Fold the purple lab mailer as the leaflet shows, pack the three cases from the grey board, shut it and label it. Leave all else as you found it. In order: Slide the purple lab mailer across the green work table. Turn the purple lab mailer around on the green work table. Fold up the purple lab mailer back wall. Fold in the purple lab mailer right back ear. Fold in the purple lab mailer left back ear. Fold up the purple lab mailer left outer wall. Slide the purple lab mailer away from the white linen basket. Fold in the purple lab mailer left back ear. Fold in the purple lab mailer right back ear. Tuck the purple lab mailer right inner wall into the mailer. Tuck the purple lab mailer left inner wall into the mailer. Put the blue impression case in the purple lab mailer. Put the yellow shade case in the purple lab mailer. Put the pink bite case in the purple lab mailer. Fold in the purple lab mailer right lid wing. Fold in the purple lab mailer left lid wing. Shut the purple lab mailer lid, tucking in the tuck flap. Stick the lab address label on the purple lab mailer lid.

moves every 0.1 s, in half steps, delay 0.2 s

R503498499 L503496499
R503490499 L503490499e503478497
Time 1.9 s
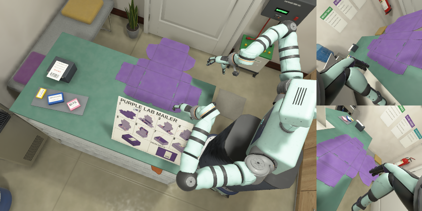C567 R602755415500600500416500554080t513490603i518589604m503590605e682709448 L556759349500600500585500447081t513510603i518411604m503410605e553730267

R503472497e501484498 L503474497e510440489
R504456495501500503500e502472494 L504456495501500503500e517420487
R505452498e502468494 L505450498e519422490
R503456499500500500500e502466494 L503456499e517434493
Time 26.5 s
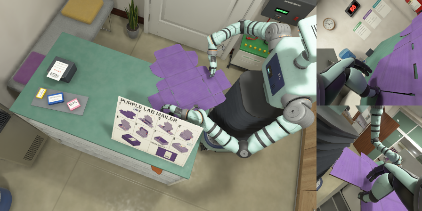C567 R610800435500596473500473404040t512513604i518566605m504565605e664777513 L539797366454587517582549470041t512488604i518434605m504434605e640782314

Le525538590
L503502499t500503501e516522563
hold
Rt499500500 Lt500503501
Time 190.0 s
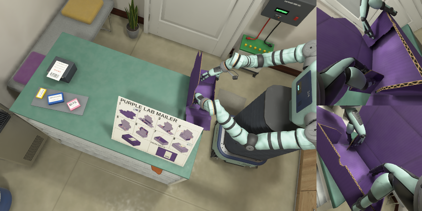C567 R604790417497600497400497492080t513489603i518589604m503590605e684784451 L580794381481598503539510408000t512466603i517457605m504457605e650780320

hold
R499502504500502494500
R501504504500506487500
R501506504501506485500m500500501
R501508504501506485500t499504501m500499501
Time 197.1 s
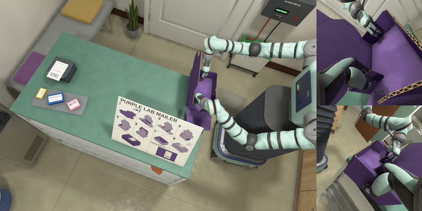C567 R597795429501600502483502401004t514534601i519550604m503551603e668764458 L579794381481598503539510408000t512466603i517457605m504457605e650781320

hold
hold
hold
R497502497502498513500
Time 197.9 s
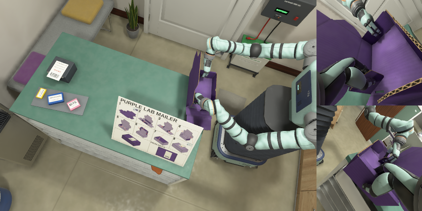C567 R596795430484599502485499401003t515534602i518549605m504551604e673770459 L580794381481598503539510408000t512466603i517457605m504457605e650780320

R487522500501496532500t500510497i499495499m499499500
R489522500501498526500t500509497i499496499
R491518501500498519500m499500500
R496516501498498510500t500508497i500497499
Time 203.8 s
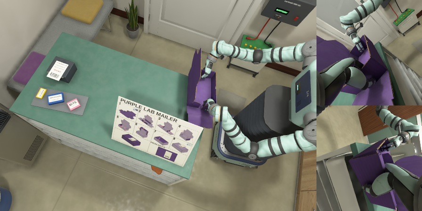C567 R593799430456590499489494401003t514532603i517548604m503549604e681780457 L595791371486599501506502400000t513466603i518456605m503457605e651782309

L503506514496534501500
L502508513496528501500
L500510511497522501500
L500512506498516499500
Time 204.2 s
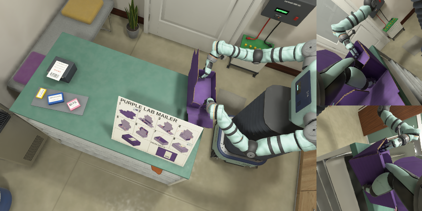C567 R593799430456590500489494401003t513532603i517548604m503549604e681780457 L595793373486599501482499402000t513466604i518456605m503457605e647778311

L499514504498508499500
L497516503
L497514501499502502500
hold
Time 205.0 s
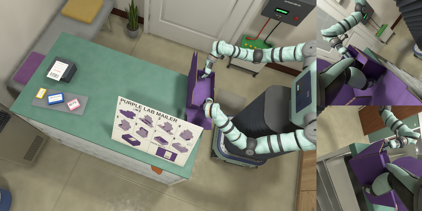C567 R593799429457590501488496401003t513532603i517547604m503549604e681779457 L595797375485599502471498404000t513466604i518457605m503457605e647778313

R501516503t502522489i499487494m501495497
R501518504t501518492i498490496m501496498
R502522505t502516493i497492497m500498499
Rt502514495i500493498m500499500
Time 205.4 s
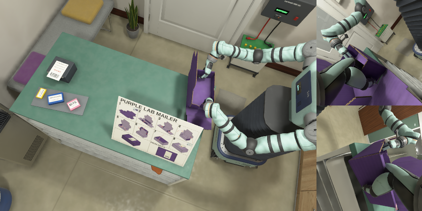C567 R593799429457590501488495401004t513531603i519547604m504548603e681779457 L595797375485599502471498404000t513466604i518457605m503457605e647777313

Rt502513496i500494498
Rt502512496m500499500
Rt502511496i500495498
hold
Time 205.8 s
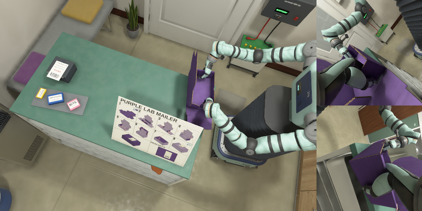C567 R593799429458591501488495401005t512531604i517547604m504549604e680779457 L595797375485599502471498404000t513466604i518457605m503457605e647777314

Rm500500499
Rt502510497
Ri500496499
R498518506t502508498i500497499
R494508506505496504500t501503499i500499499
R487500508510496502500t500499500i500501500m500501500
R487494506509498499500i500501500
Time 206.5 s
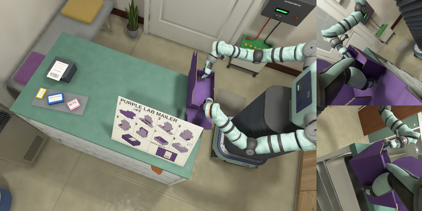C567 R593799429458591502489497401006t512530604i518548604m504550603e680778457 L595797375485599502471498404000t513466604i518457605m503457605e647778314

R492490504505500498500i500499500
R499488502500500494500t499499500i500500499m500501500
R504484499500500489500t499497500i500501499m500502500
R505472498498500482500t500493501i499506500m500507501
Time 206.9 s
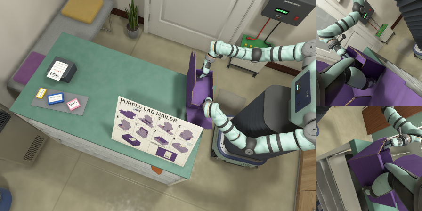C567 R590798431461592506489502401009t512529604i518551605m504551604e677775457 L594797375486599502471497404000t513466604i518457605m503457605e647778313

R504462499497500480500t500495501i499505501m500504501
R504474499498500487500t501494501i500507501m500505501
R503490499t501495500
hold
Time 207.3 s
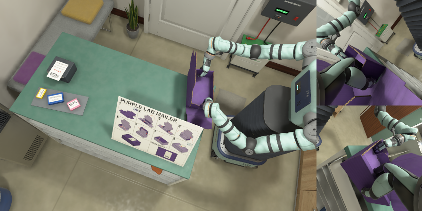C567 R591792430473596505490502401020t512524604i517556605m504556605e672769458 L595797375486599502471497404000t513466604i518457605m503457605e647778313

hold
hold
R503494499501500498500t500497500i500503500m500503500 Lt502476487i499516492m501508495
R505470498499500485500 Lt500491497i499506498m500503499
R505450498497500473500t500497500i500503500m500503500 L503498499t500501500i500499500m500499500
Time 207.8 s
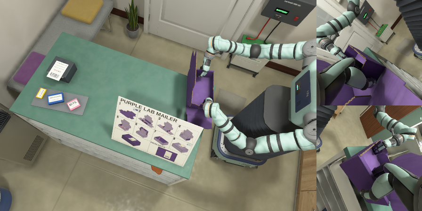C567 R591792430473596505490502401026t512520604i518559605m504558605e671769458 L595797375486599502471497404000t513466604i518457605m503457605e647778313

R503462499496500482500t500498500i500502500m500503500 Lt500501500i501499500e501500509
Rt500498500 Lt500501500i501498500m500498500
Lt500501500i500498500m500498500
Lm500498500
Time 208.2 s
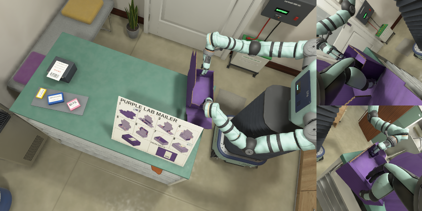C567 R592785430486599503490502401033t512517604i518562605m504563605e667761458 L595797375486599502471497404001t513469604i518455605m503456605e647778314

hold
R502492494t500497500i500503500m500503500 Lt500502500i500498500m500498500
R496470475499502496500t500492500i500508500m500508500 L503496499t500504500i500496500m500494500
R490452452499502491500t500497500i500503500m500503500 L503494499500498500500t500503500i500497500m500496500
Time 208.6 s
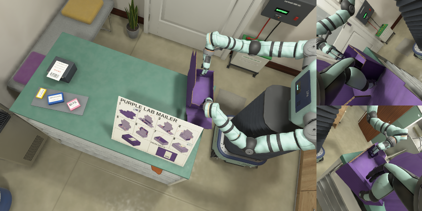C567 R592785430486599503490502401034t512516604i518563605m504563605e667761458 L595797375485599501472497404004t513470604i517453605m503454605e647778314

R483480430498504493500t500493500i500506500m500506500 L500492494501488498500t500505500i500494500m500493500
R479518422496504499500t501498500i500502500m500501500 L499492491503480499500t500504500
R489518449497502501500t501493500i500507500m500507500 L500494494
R498504482t500494500i500506500 L503496497502496501500t500501500
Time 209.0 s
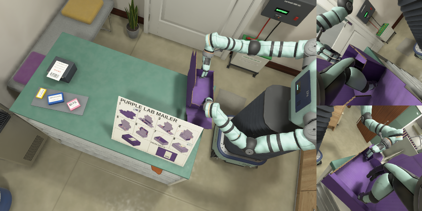C567 R589781418491600502488501401046t512510604i518569605m504569605e661756450 L595796374486599501478498403014t513474604i517448605m503448605e648779313

L504496501
Rt500497500
R504498501
R503504499 L503498499500498500500t500503500i500497500m500497500
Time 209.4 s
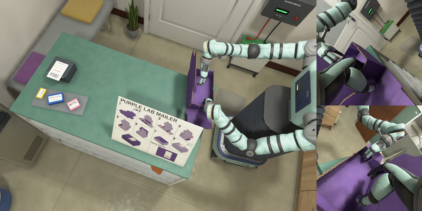C567 R588783414491600502487500401059t512504604i518575605m503575605e661757449 L594796374486599502481499402018t513476604i517446605m503445605e649779312

R500538489 L499496496500488500500
R499568480500502500500 L498492493502482501500
R499548485 L500494494502486501500t500501500
R502518494 L503492497t500503500i500497500m500497500
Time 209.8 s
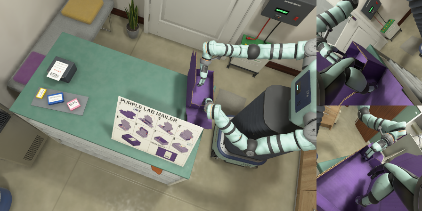C567 R587791411491600502487500401060t513503604i518575605m503575605e662759446 L594796373486599501489500401023t513478604i517443605m503443605e650780311

R504520501 L503472497502492501500t500505500i500495500m500495500
R503536503 L502448494503484499500t500503500i500497500m500498500e491490497
R504532501 L507430486507482498500t500507500i500494500m500494500
R504522501 L517422476515482501500t500505500i500495500
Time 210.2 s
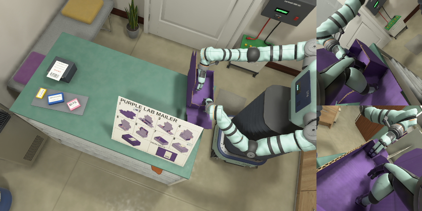C567 R587797411491600502486500401060t513503604i518575605m503575605e662761445 L594792372486599501496501400029t512481604i517440605m503439605e649779310

R504520499500500500500 L526436465521480501500
R504526499 L531458456526478499500
R502528501 L532478452530478500500e554542468
Ri501502501 L532490452530478500500e568550476
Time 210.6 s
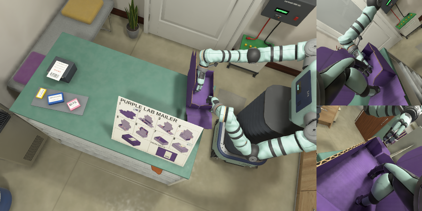C567 R587800411490599500486499401060t511502604i517574605m503575605e663761444 L599777366484598512511513402039t512486604i517435605m503435605e652781301

Rt502502501 L530498453530480500500e575550480
Rt502503501 L529504455531480503500
Rt503503501i502503501 L528512457531480503500
L528520457530480505500
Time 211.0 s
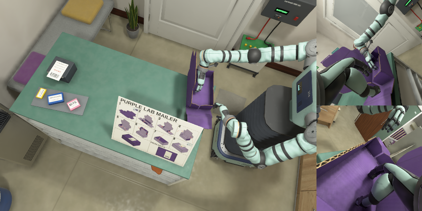C567 R587799411490599500486498401060t511501604i517574605m503575605e662761444 L607774356479593531526536411040t512487604i517434605m503434605e670792298

Ri502504500 L526528456530482506500
Rt503503500 L524536458529482508500e608528507
L521542461530482511500e610518497
Rt503504500i502505500 L519546460529482513500e608508496
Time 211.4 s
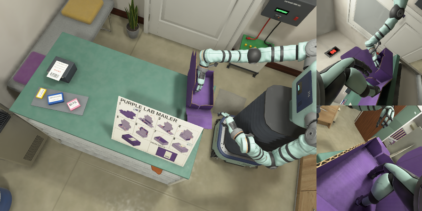C567 R587799411490599500486499401060t512502604i517574605m503575605e662761444 L614780346466580550537560429040t512487604i517434605m503434605e693801300

Rt503504501 L519548460529482513500e601500498
L517546464528484512500e585496501
Rt504504501 L508530477517490506500e546496502
Ri503505500
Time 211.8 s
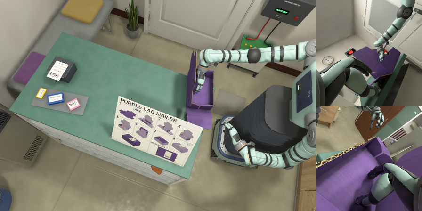C567 R587799411490599500486499401060t512502604i517575605m503575605e662761444 L619790337451563561538578450040t512487604i517434605m503434605e715801300

hold
hold
hold
Rt504504501
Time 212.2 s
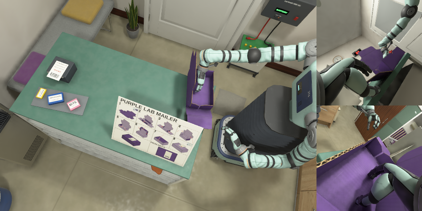C567 R587799411490599500486499401060t512503604i518575605m503575605e662761444 L619791336450561561538579452040t512487604i517434605m503434605e717801300

L496500501
L494500500
Ri502506500 L493500502
hold
hold
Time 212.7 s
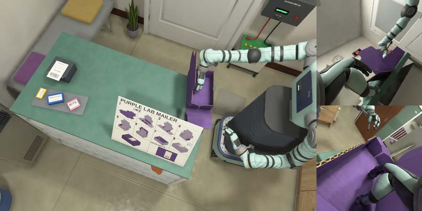C567 R587799411490599501486499401059t512503605i518575605m503575605e662761444 L618791336450561561538579452040t512487604i517434605m503434605e716801300

R502528501 L496502501502500501500
R502526501t503501500i501503500 L484526503512498509500t500503500i500497500m500497500e503502510
Rt501504500i500498500m500499500 L475546506522496516500e498502516
R502524501t501508500i500494500m500497500 L482532504515498512500e496502511
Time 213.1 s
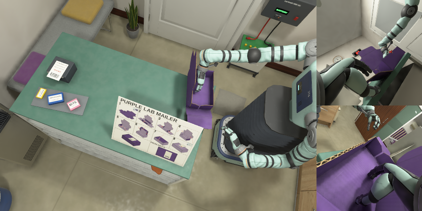C567 R587799411490599501486499401059t512503605i518575605m503575605e662761444 L617794337448557564536582455041t512487604i517434605m503434605e716801301

Rt501509500i500494500 L489514500507498505500t500502500i500498500m500498500e497502503
Rt501508500i500496500m500499500 L482522504510498508500t500503500i500498500m500497500e488502504
Rt501506500i500497500 L470534506515498512500i500498500m500498500e473504505
Rt501505500i501498500m500501500 L461526507512500509500e463502495
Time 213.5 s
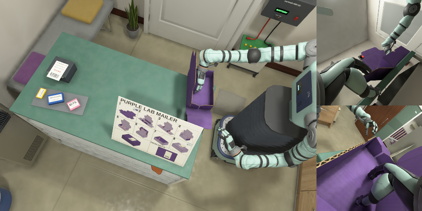C567 R587799411490600501486499401058t511502604i517575605m504573605e662761444 L612801338442544569528590467048t512491604i518431605m503430605e714802303

Rt501504501i501499501 L457510506505500504500e459500483
Rm500502500 L456500505501500503500e458496481
Rt501503500 L460496505500500500500e463496485
Ri501500500 L475480504490498492500
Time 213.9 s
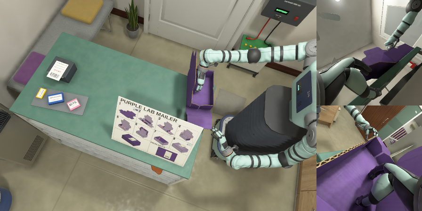C567 R587799411490600501486499401059t512502604i517575605m504574605e662761444 L604803339441538571524592470050t512492604i518430605m503430605e705802300

L490460505480498484500t501501500i500499500m500499500
Rt501502500 L497452508475500480500
L499452508476500479500t500502500i500498500m500498500
L498454512476500479500t500503500i500496500m500496500
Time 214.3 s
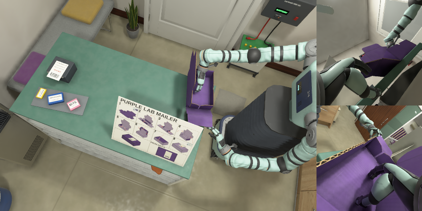C567 R587800411490600501486499401060t512502604i517575604m503575605e662761444 L601797339445553565534585459051t513492604i518429605m503429605e702798289

L497458514475500480500t500503500
L498472510485500488500
L499486508494500494500t500502500e484482479
L500478517489500490500t500504500i500497500m500497500
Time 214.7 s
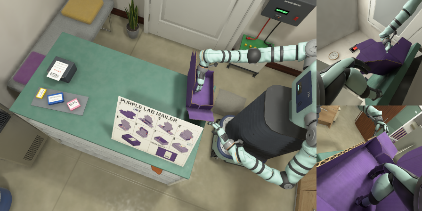C567 R587800411490600501486499401060t512502604i517575604m503575605e662761444 L601789341453569555545572447057t513495604i518426605m503426605e694789272

L499466525482498485500t500502500i500498500m500498500
L496476516487496489500t500503500i500497500m500497500
Li500497500
hold
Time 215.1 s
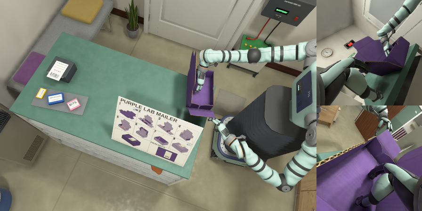C567 R587800411490600501486499401060t512502604i518575604m503575605e662761444 L601784344458578547551563442062t513498604i518423605m503423605e687786270

Ri500500501 L499496504499500497500t500502500i500496500m500498500
L500480519490496492500t500503500i500496500m500497500
L501466532484494486500
L498476523489494490500t500502500i500498500
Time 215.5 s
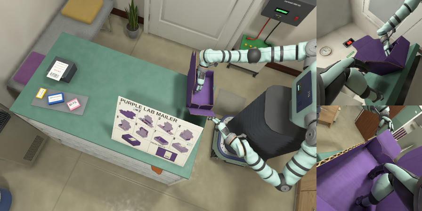C567 R587800411490600500486499401060t512502604i517575605m503575605e662761444 L602782346460580544554560440067t513500604i518420605m503421605e685786271

L498490512t500503500i500497500m500497500
L500486523495498496500t500504500i500496500m500496500
L501478543492496493500t500502500m500497500
L504478554491496490500t500504500i501495499m500496500
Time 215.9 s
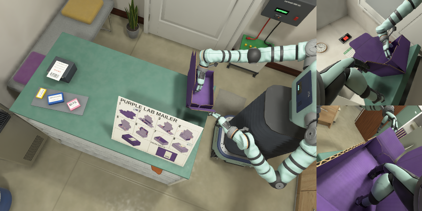C567 R587800411490600500486499401060t512502604i517575605m503575605e662761444 L602778350463585538559553439075t512504604i518416605m503418605e678785274

L503480556491496490500
L500486558492494493500t500504499i501495498m500496500
L501492556494494494500i500496498
L501496549494498494500t500502499i500496498m500497499
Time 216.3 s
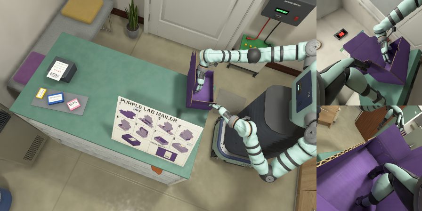C567 R587800411490600500486499401060t512502604i517575605m503575605e662761444 L603775362468590531565544438081t512508604i518412605m503414606e667785284

L498500542494500494500m500498500
L497504533496500494500t500502500i501493498
L497504525495500496500
L499502515i501494498
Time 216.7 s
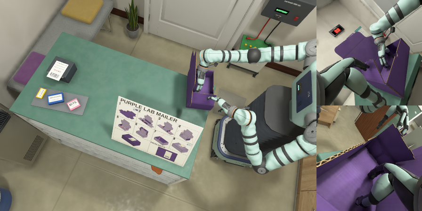C567 R587800411490600500486499401060t512502604i517575605m503575605e662761444 L603775371472592526568539438081t512510603i517412604m503411605e660785292

hold
L497500501i501499500
Li501501500
L497502503i501502501
L495508509497506497500
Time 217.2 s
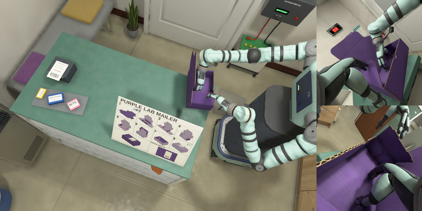C567 R587800411490600500486499401060t512502604i517575605m503575605e662761444 L603775373472593525568538437081t512511603i518407602m503411605e659784293

L490512516492510493500i501503501
L487514519491512490500i501504501
L488516517493514491500i500504501
L489516513492514493500i500503501
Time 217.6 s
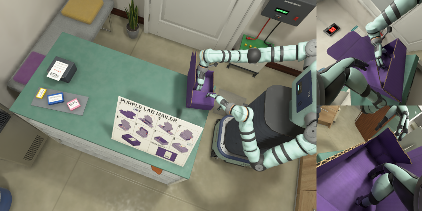C567 R587800411490600500486499401060t512502604i517575605m503575605e662761444 L602777375477594523566533432081t512511603i518408603m503411605e656782295

L488518510490516492500t501499500i500503501
L485520507490518492500e482488508
L483522507492520493500t500498501i499504501m501502500
L483520505491522495500i499502501m501503500
